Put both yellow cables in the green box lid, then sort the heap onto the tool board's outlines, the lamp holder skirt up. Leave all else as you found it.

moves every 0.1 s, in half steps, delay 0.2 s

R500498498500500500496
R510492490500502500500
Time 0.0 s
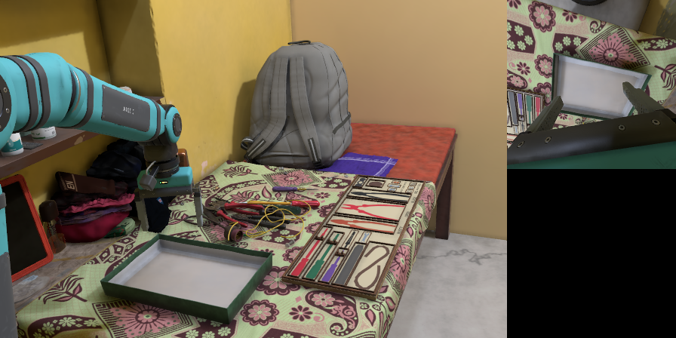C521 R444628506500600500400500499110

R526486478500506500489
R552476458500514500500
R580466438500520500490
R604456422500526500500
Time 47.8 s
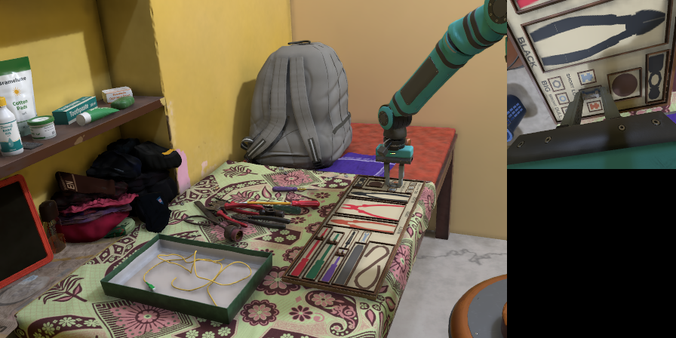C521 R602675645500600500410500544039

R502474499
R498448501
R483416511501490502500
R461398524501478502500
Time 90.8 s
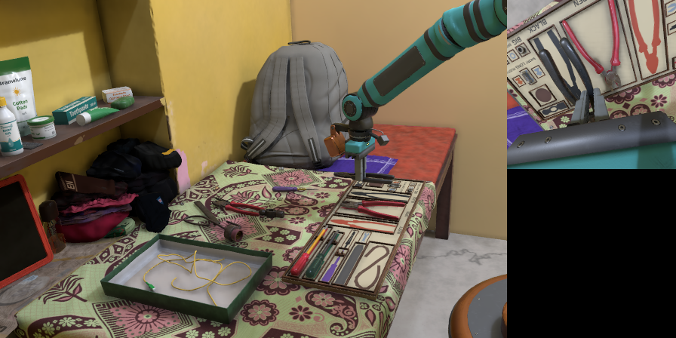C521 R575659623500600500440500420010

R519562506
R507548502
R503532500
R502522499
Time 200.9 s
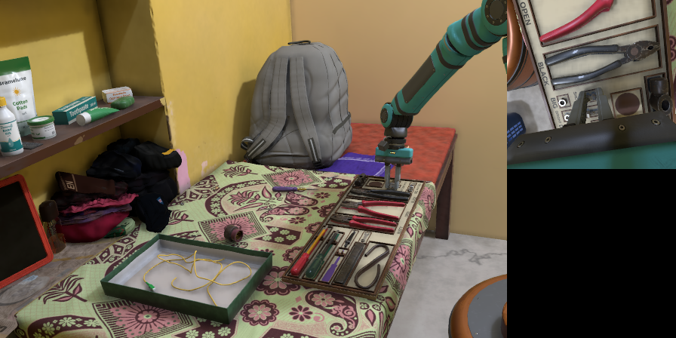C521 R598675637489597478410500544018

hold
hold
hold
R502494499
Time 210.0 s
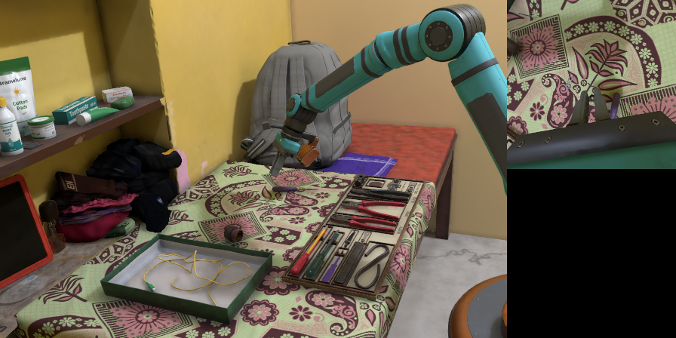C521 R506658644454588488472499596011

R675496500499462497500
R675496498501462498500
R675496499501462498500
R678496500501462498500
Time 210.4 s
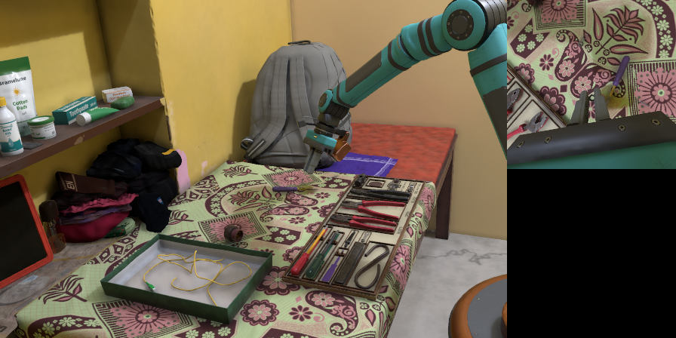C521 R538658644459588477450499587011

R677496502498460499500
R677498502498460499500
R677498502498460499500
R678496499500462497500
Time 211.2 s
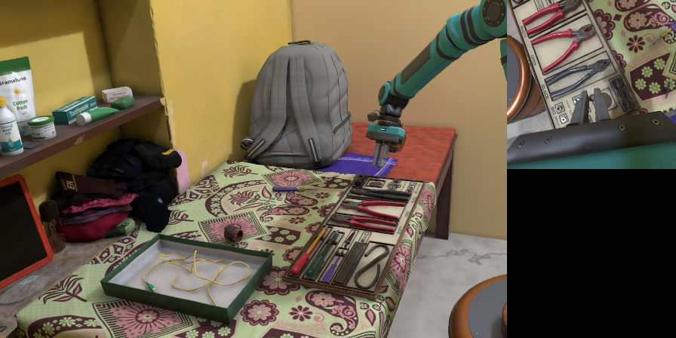C521 R595657644472588462419499558011

R590554502499480498500
R548566501
R522564502
R507548501
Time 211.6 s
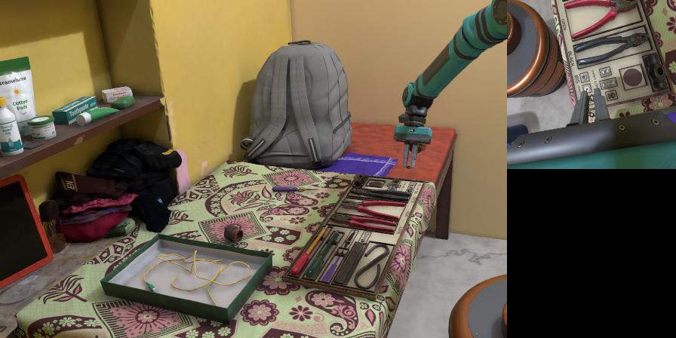C521 R615663644478588458411499545011

R503534501
R502524499
R502522499
hold
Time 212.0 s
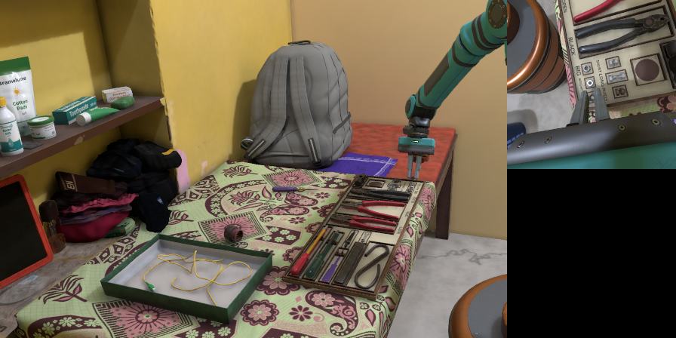C521 R617672645479588457410500544011

R502506499
hold
hold
hold
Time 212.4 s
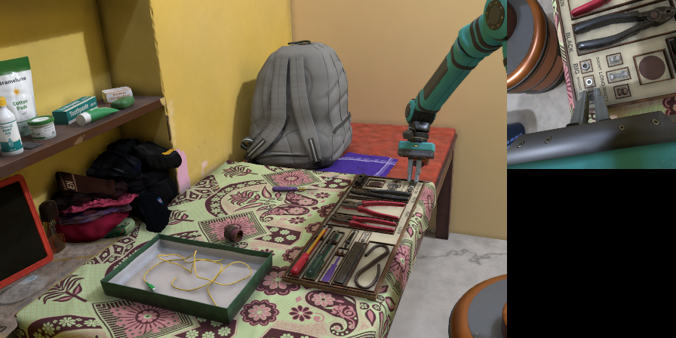C521 R617674645479588457410500544011

hold
R502498499
hold
hold
R499498498500500500507
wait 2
R502498499
R504488504
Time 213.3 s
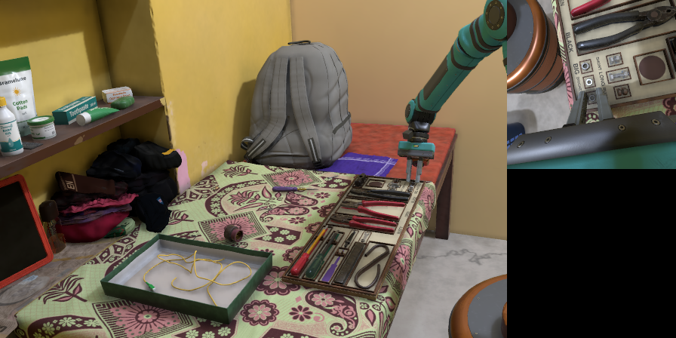C521 R617674645479588457410500544018

R509470513
R503442528503504501500
R486418540506510499500
R448416544509522496503
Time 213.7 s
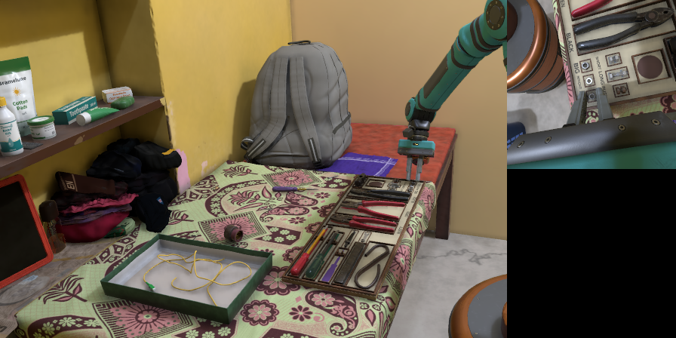C521 R617672646479588457410500544018

R399438535512536492500
R361466525515548490500
R339484514516554488500
R333490513517556485504
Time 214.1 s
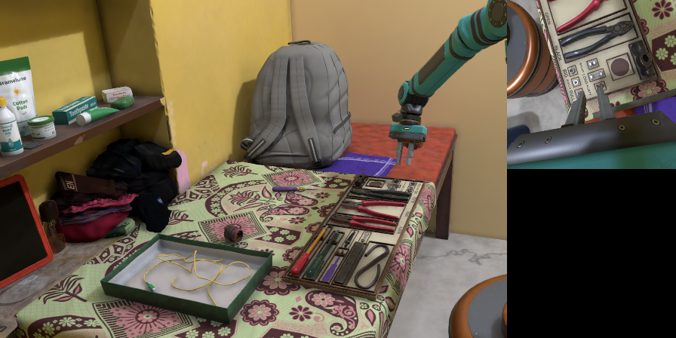C521 R604660653476591467419500559021

R330494511515556487500
R332496510514556486500
R332496509513556485500
R333494510512556484504
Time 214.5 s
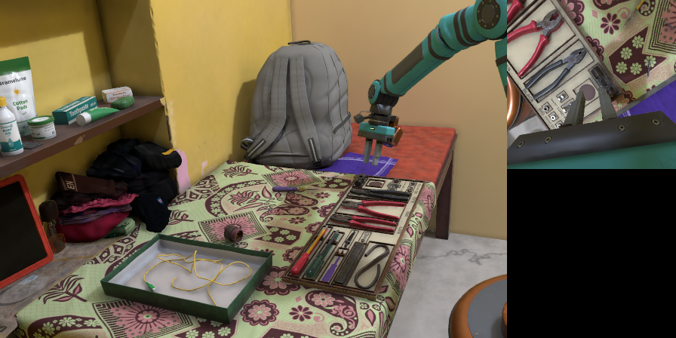C521 R580659655476595481438501579025

R333494509510556483500
R335494509507554481500
R335492506506554481500
R336494506504556480504
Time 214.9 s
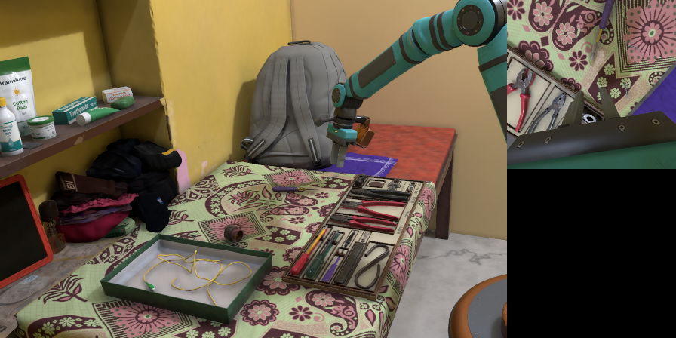C521 R553659657482598493466500594029

R338494506505556481500
R347504504503552482500
R365520504501546484500
R400538502500536488500
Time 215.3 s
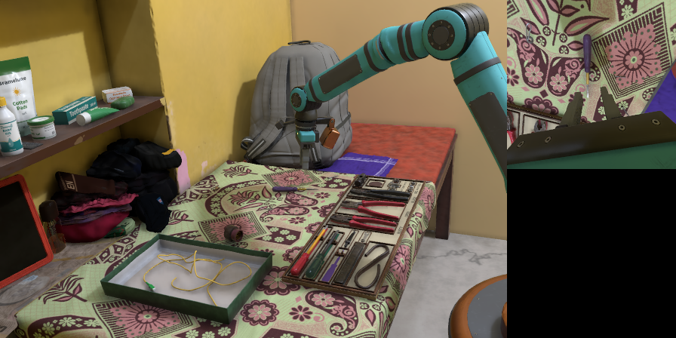C521 R523658658495600500500500600033

R440548500
R474542499500510498500
R494526499
hold
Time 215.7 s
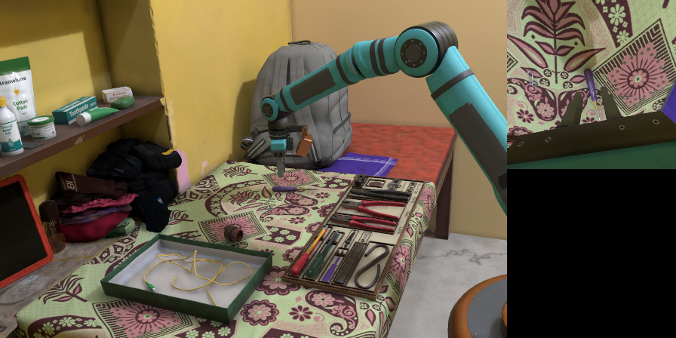C521 R510664658500600501515499599033

hold
hold
hold
R502508498500500500496
R502522498
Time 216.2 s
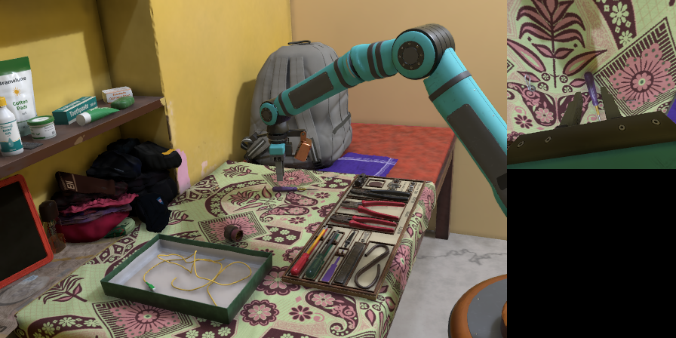C521 R509667658500600500516500599033

R502538498498500500500
R502544498
R502542498
R502534498
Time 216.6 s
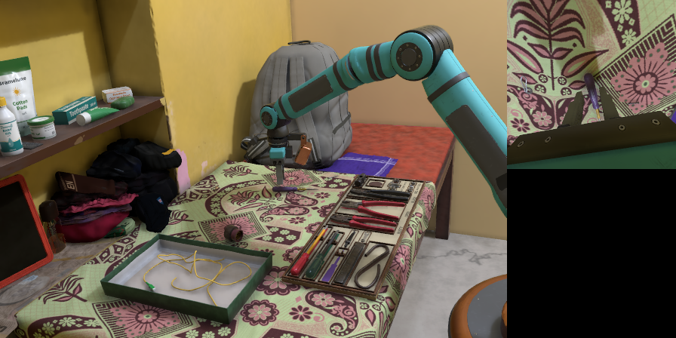C521 R509671658500600500516500599029

R502520500500500500497
hold
hold
R502498498500500500495
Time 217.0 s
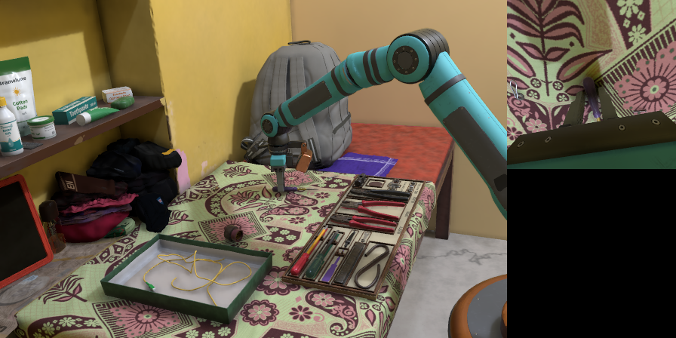C521 R509677658500600499516501599026

hold
R500498498500500500495
hold
R502496500500500502495
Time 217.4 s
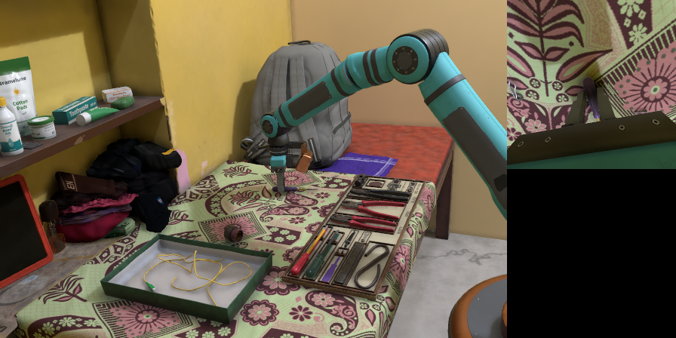C521 R509677658500600499516501599018

R502496500
R502494500
R502482500
R502464500
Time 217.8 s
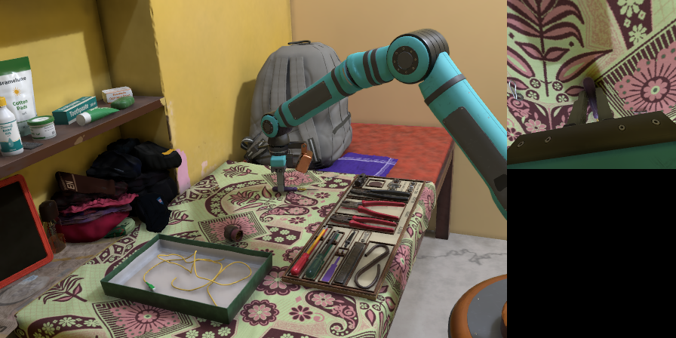C521 R509677658500600499516501599017

R502442500
R502430498
R502432500
R502444498
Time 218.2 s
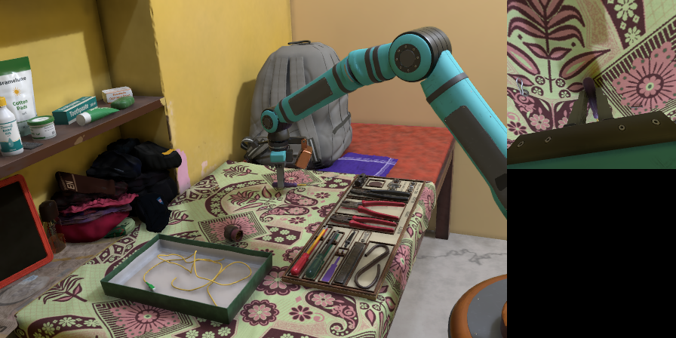C521 R509672658500600499516501599017

R502466500
hold
hold
R500494500
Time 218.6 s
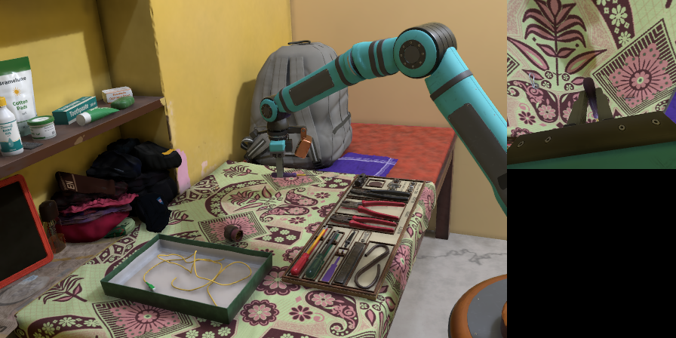C521 R509664658500600499516501599017

hold
hold
R503476493
R503458483500496500500
R510454448502486500500
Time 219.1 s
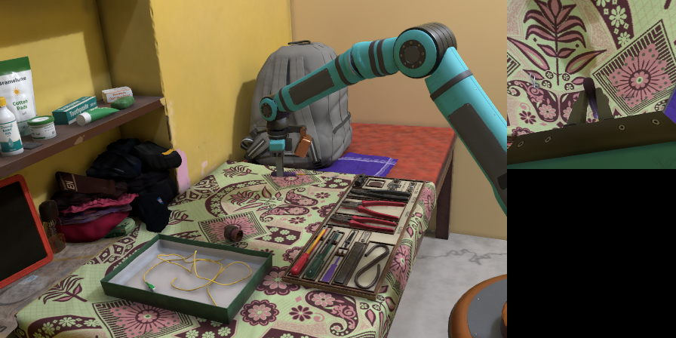C521 R509664658500600499516501599017

R515466406502476500500
R522484366500466500500
R527490345500460500500
R528496336500456498500
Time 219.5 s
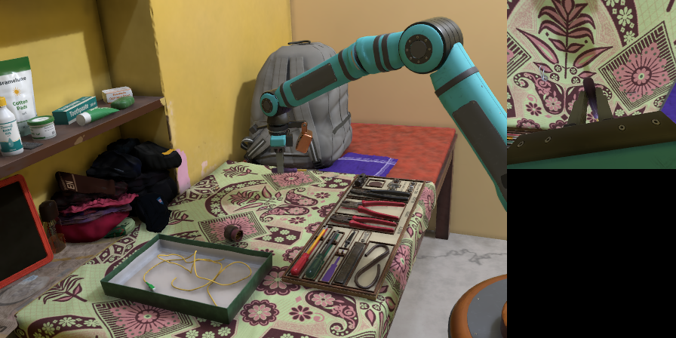C521 R510658652500600500510500599017

R529496334500456498500
R528496334498456500500
R529496332498456500500
R527496332498454500500
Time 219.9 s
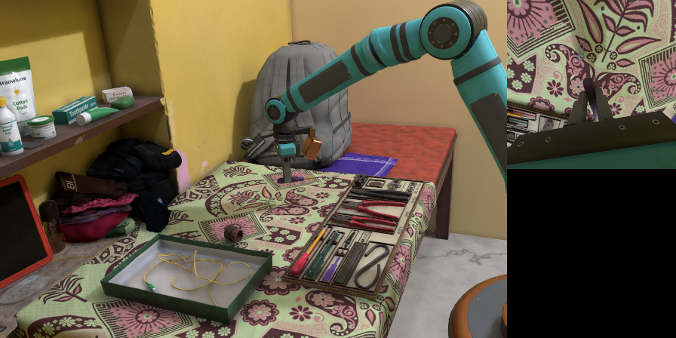C521 R514658623500600501484499599017

R528498332500454500500
R529498332500454500500
R527496334500456500500
R528496333498456499500
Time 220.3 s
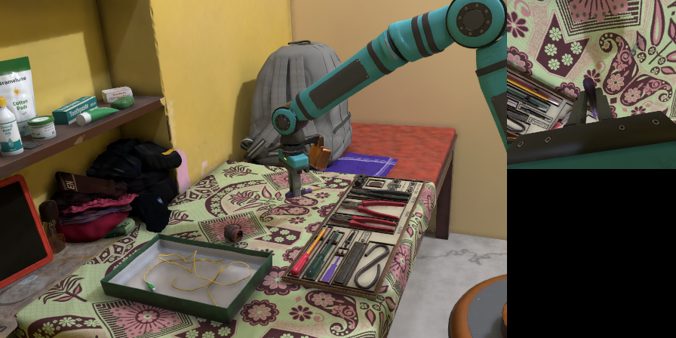C521 R518658599500600501462500592017

R526496333498456499500
R528496334497456501500
R528496333499456502500
R527496333499456502500
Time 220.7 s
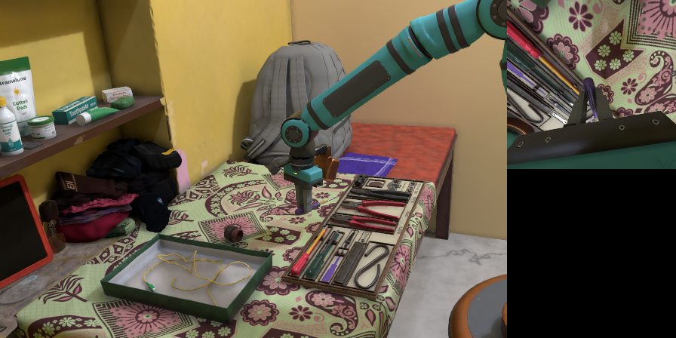C521 R523658568501600501437500578017

R526498333500456500500
R525504337499456499500
R524514348497458500500
R519534384498468501500
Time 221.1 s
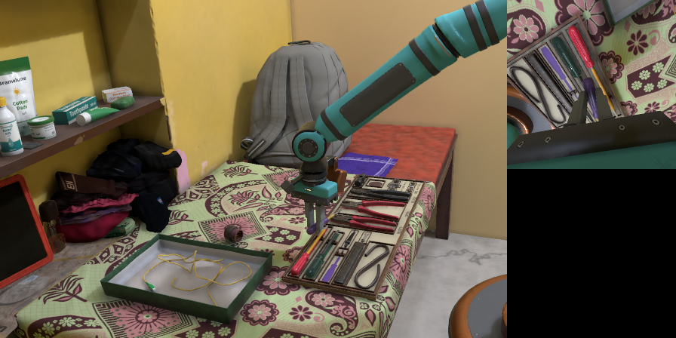C521 R527658544500600501422499563017

R513554422498480501500
R507564459
R502560483
R502546495500498500500
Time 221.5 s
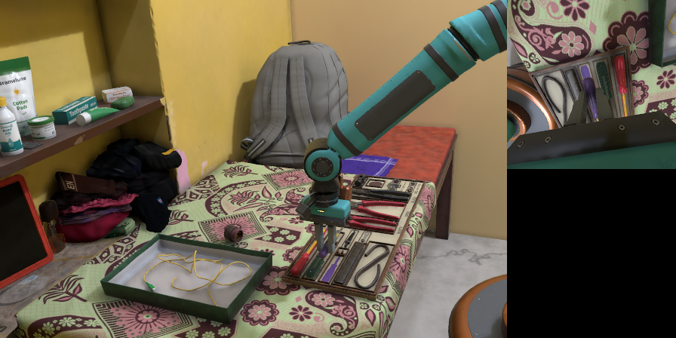C521 R530662523500600501411499546017

R502532499
R500524500
R502518499
R502512499
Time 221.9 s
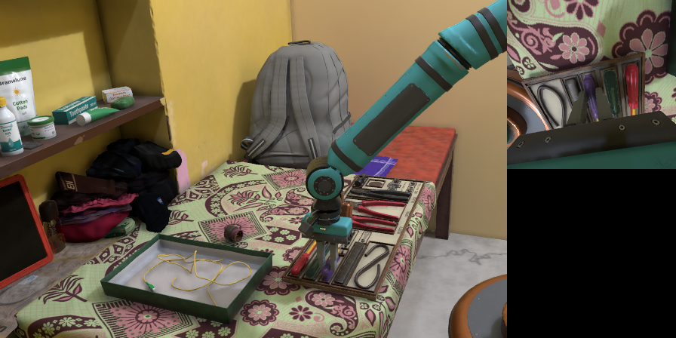C521 R530671521500600501410500544017

hold
hold
hold
R502498499500500500510
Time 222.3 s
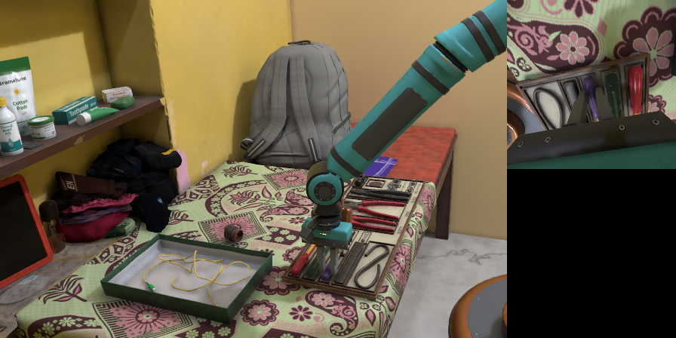C521 R530674521500600501410500544017

R502498499500500500507
R502494499
R502474499
R500448500500498500500
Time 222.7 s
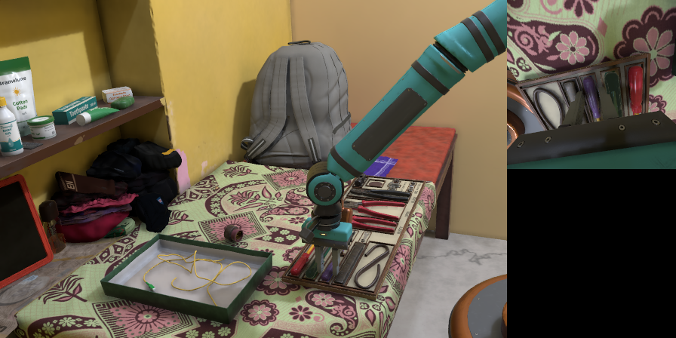C521 R530674521500600501410500544024

R495410504501490502500
R490388512501476502503
R479402521504454503500
R471438530506436504500
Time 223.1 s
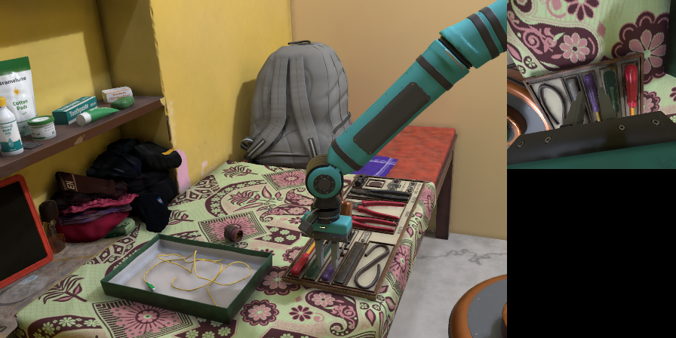C521 R530668521500600501410500543024

R463474534508422504500
R460490539507416504505
R461496539509414505500
R462496538510414504500
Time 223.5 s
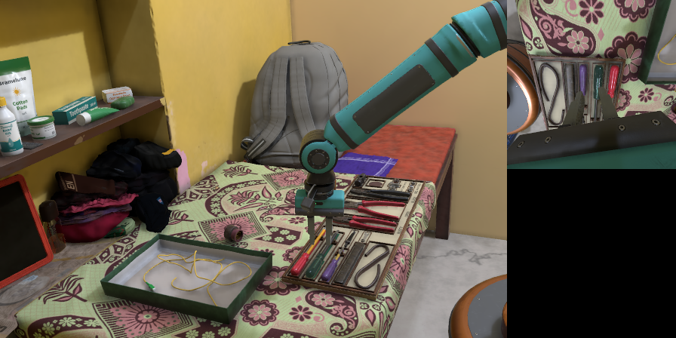C521 R526655526498600503401497513027

R461496538512414503500
R462496538514414503504
R462498539514414503500
R462498538513414500500
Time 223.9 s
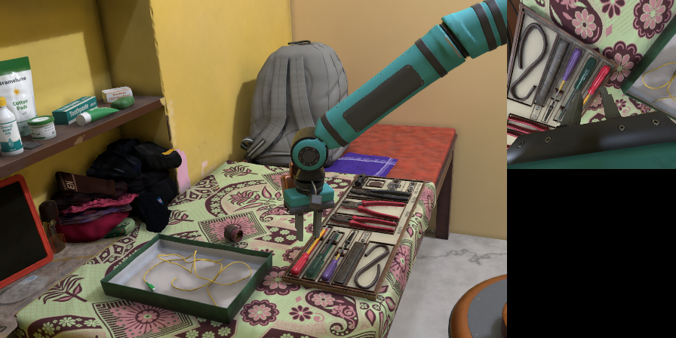C521 R519655532494600506407496465032

R461496539514414500500
R461498537517414499504
R462498538517414498500
R461496538518414498500
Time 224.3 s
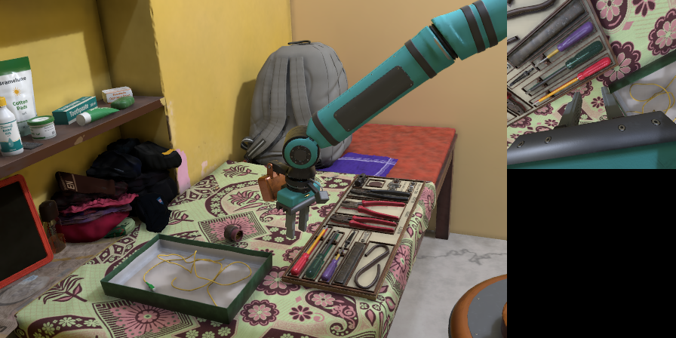C521 R512655539489599509439501421040

R462496540519414497500
R463496539520416497505
R461498537520416496500
R461498536520416496500
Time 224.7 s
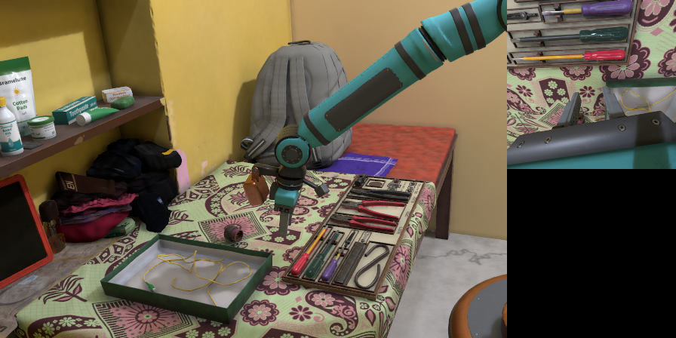C521 R506655545486598512478509403040

R461498537522416494500
R462496537523416493504
R461496539525416492500
R463496539525416493500
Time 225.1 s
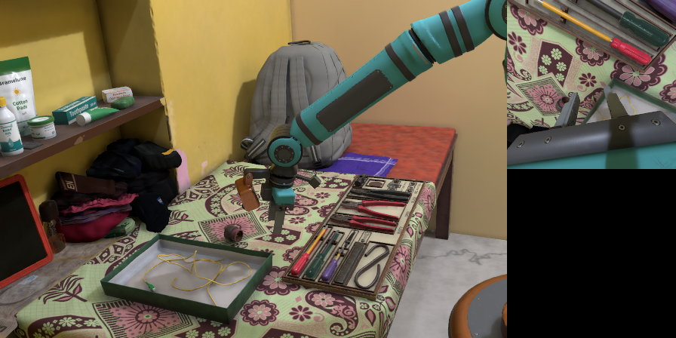C521 R498655552481597516531522407049

R462496538525418493500
R462496537526418492504
R461498537527418490500
R460498537528418490500
